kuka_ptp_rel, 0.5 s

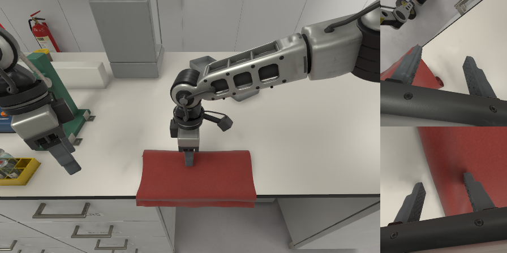R joints 102 9 -117 92 -78 65 -11, 415 2 25, 0 -1 -100, -100 2 0, 58. L joints 122 66 -119 124 -68 84 1, 325 243 130, -15 -12 -98, 77 61 -19, 62. Torso joints 466. Base. Head 0 45. Camera 121 0 421, 71 0 -71, 0 -100 0

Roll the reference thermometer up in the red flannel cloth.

R: PTP_REL {A1 -0.78, A2 0.16, A3 -0.57, A4 0.51, A5 -0.92, A6 -1.07, A7 0.61}
R: GRIP(19.6)
L: PTP_REL {A1 0.05, A2 2.48, A3 1.28, A4 -4.20, A5 7.66, A6 1.52, A7 3.32}
